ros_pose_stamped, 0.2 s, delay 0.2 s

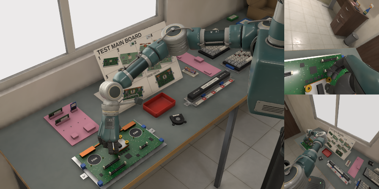R 540 159 858, 2 -9 -100, -23 97 -9, 16, tips 14 31 124, 23 62 125, 6 62 125, -10 41 62, -22 39 56. Base. Camera 189 948 1802, 23 -75 -63, -96 -29 0
pose: {position: {x: 0.5397, y: 0.1594, z: 0.8580}, orientation: {x: -0.119, y: 0.992, z: -0.047, w: 0.007}}
gripper: {position: 0.0161}
thumb: {thumb_x: 0.0144, thumb_y: 0.0309, thumb_z: 0.1242}
index: {index_x: 0.0232, index_y: 0.0618, index_z: 0.1247}
middle: {middle_x: 0.0062, middle_y: 0.0620, middle_z: 0.1250}
ring: {ring_x: -0.0096, ring_y: 0.0408, ring_z: 0.0616}
little: {little_x: -0.0217, little_y: 0.0393, little_z: 0.0560}
base: {forward: 0.0000, left: 0.0000, turn_left: 0.000}

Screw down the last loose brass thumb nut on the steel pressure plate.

pose: {position: {x: 0.5399, y: 0.1598, z: 0.8555}, orientation: {x: -0.398, y: 0.916, z: -0.044, w: 0.017}}
gripper: {position: 0.0169}
thumb: {thumb_x: 0.0154, thumb_y: 0.0308, thumb_z: 0.1242}
index: {index_x: 0.0232, index_y: 0.0617, index_z: 0.1247}
ring: {ring_x: -0.0096, ring_y: 0.0408, ring_z: 0.0646}
little: {little_x: -0.0217, little_y: 0.0393, little_z: 0.0590}
base: {forward: 0.0000, left: -0.0001, turn_left: 0.000}
